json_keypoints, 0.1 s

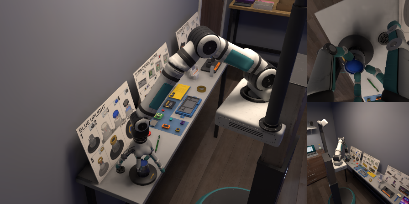R 400 444 67, 0 0 -100, 43 -90 0, 42, tips 0 -30 132, 101 -33 138, 16 22 132, -17 23 132, -102 -33 138. Base. Camera -221 1293 1166, 44 -68 -58, -84 -54 0
{"arm": {"points": [399.9, 443.9, 187.0, 386.9, 471.6, 67.0, 413.3, 416.1, 67.1], "thumb": [0.0, -30.5, 132.3], "index": [101.4, -32.7, 138.3], "middle": [16.0, 22.3, 131.9], "ring": [-17.2, 22.5, 131.7], "little": [-101.8, -33.0, 137.9]}, "base": [0.0, 0.0, 0.000]}

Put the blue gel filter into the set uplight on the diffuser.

{"arm": {"points": [399.5, 443.8, 183.6, 387.0, 470.6, 63.5, 412.6, 416.9, 63.6], "thumb": [0.0, -30.1, 132.2], "middle": [16.4, 22.3, 131.9], "ring": [-16.5, 20.9, 130.8], "little": [-102.4, -33.2, 138.0]}, "base": [-0.2, 0.2, 0.000]}
